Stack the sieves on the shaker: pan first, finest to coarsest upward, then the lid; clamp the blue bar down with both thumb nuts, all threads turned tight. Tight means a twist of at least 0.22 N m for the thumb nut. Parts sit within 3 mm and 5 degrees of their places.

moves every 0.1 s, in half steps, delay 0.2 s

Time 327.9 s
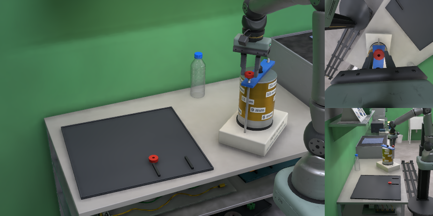C531 R562691611500600500409500541032e591597532

R499508502
R500510500
R500512500
R500508500
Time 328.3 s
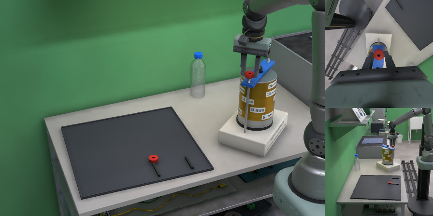C531 R562691611500600500409500541032e591597532

R500504500
hold
hold
hold
hold
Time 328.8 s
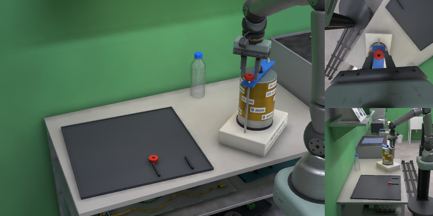C531 R562693611500600500409500541032e590597533

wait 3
R500504500
R500508500
R500508500
R500504500500504500500
R500504500500532500500
R502504501500564500500
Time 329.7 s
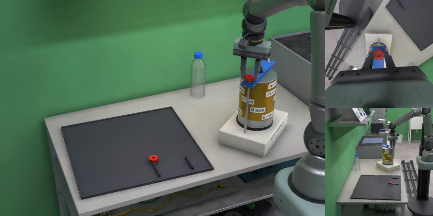C531 R562694611500600500409500541032e590598533

R502504501500586500500
R502504501500598500500
R500504500500604500500
R502504501500606500500
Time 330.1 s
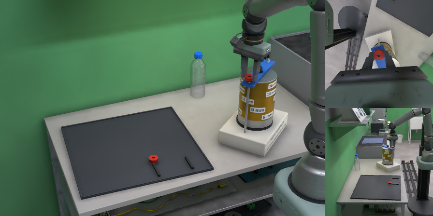C531 R562694611499600500433500574032e590598533

R502504501500604500500
R502504501500604500500
R502504501500604500500
R502504501500604500500
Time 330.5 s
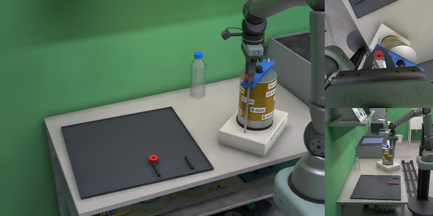C531 R562694611500600500504500600032e589598533

R500504500500604500500
R500504500500604500500
R500504500500604500500
R500504500500604500500
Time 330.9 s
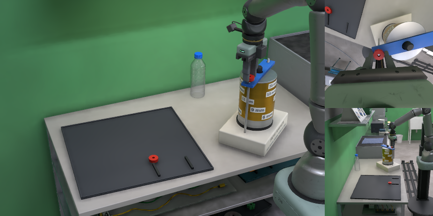C531 R562694611500600500573500568032e589598533

R500506500500604500500
R500506500500604500500
R500506500500604500500
R500506500500604500500
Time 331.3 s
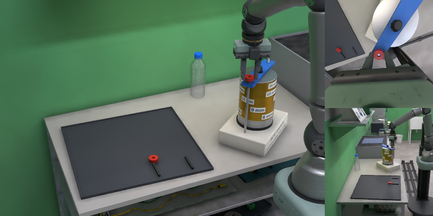C531 R562694611500600500600500497032e588598533

R500506500500606500500
R500506500500604500500
R500506500500604500500
R500506500500604500500
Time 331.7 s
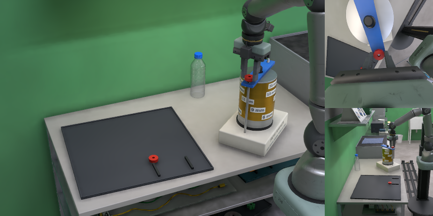C531 R562694611500600500569500427032e587598532

R500506500500604500500
R500506500500604500500
R500506500500604500500
R500506500500602500500
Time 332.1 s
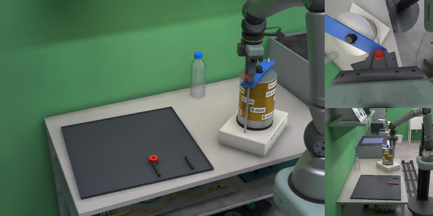C531 R562694611500600500498500400032e586598532

R500506500500594500500
R500506500500580500500
R500506500500548500500
hold
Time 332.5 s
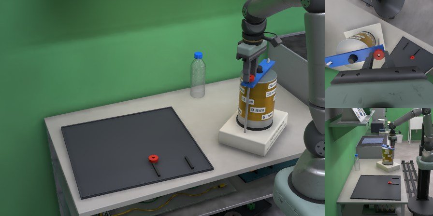C531 R562694611500600500431500428032e585598532

hold
hold
R500506500500500500510
R500506500500500500509
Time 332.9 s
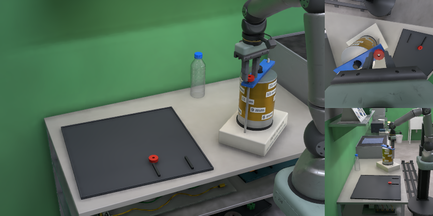C531 R562694611500600500417500444032e585598532

hold
R500500500
R500498500500482500500
R500500500500448500500
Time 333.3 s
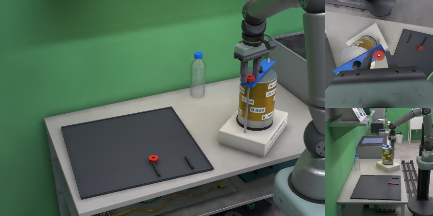C531 R562695611500600500417500444041e585598532

R500500500500418500500
R500500500500400500500
R500500500500394500500
R500502500500392500500
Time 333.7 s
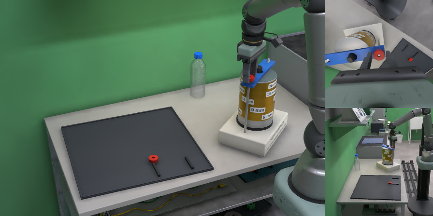C531 R562695611500600500450500413041e585598532

R500502500499390502500
R500500500499390502500
R500500500500390500500
R500500500500388500500
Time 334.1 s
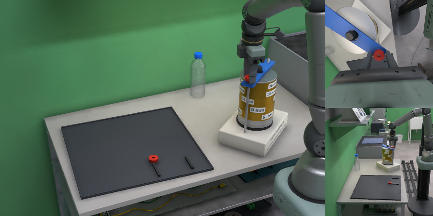C531 R562695611500600500530500405041e586598533

R500502500500390500500
R500502500500390500500
R500500500500390500500
R500500500500390500500
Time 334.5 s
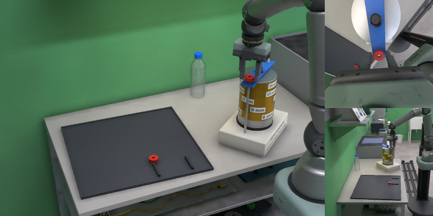C531 R562695611500600500591500458041e587598533

R500500500500390500500
R500500500500390500500
R500500500500390500500
R500502500500390500500
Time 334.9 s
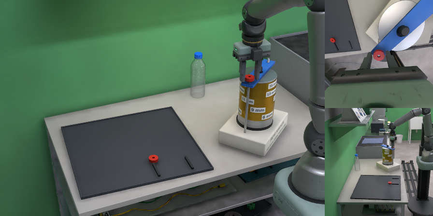C531 R562695611500600500592500540041e588598533

R500502500500390500500
R500500500500390500500
R500500500500390500500
R500500500500390500500
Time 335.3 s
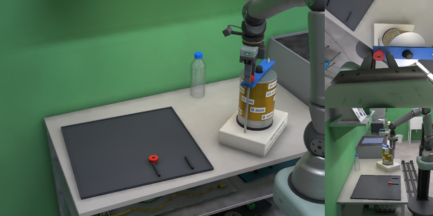C531 R562695611500600500532500595041e588598533

R500500500500390500500
R500500500500390500500
R500500500500390500500
R500502500500390500500
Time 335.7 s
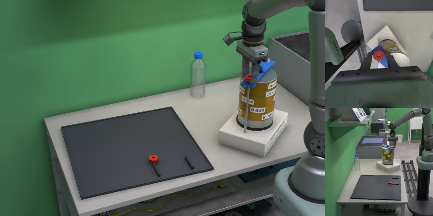C531 R562695611500600500451500587041e589598533

R500502500500396500500
R500500500500406500500
R500500500500432500500
R500500500500470500500
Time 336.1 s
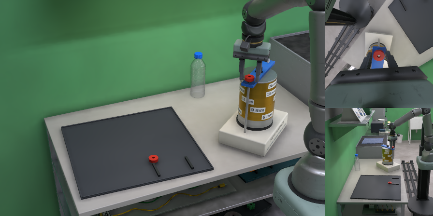C531 R562696611500600500403500526041e589598534

R500500500500492500500
hold
hold
R500500500500502500487
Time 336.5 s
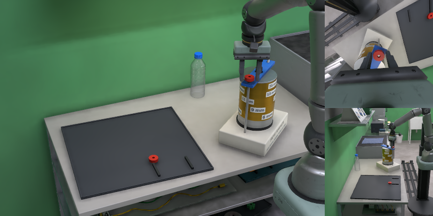C531 R562696611500600500400500503041e589598534

hold
hold
hold
R500500500500518500500
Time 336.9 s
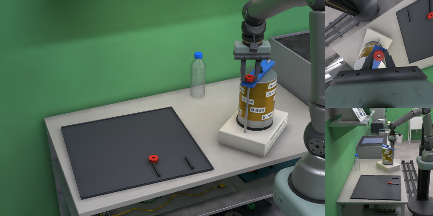C531 R562696611500600500400500504032e589598534

R500500500500552500500
R500500500500582500500
R500500500500600500500
R500500500500608500500
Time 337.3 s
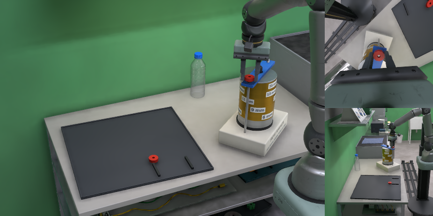C531 R562696611500600500405500530032e589598534

R500500500500610500500
R500500500500610500500
R500500500500610500500
R500500500500610500500
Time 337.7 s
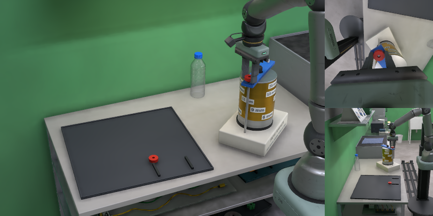C531 R562696611500600500456500590032e589598533

R502500501500610500500
R502500501500610500500
R500500500501610498500
R500500500501610498500
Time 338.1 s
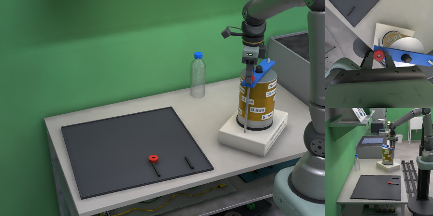C531 R562696611500600500537500593032e588598533

R500500500500610500500
R502500501500610500500
R500500500500610500500
R500502500500610500500
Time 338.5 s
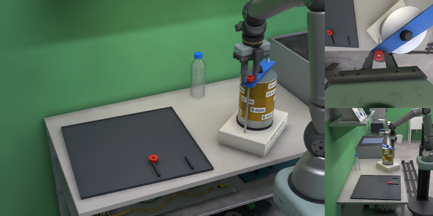C531 R562696611500600500594500535032e588598533

R500502500500612500500
R500502500498610499500
R500502500500610500500
R500502500500610500500
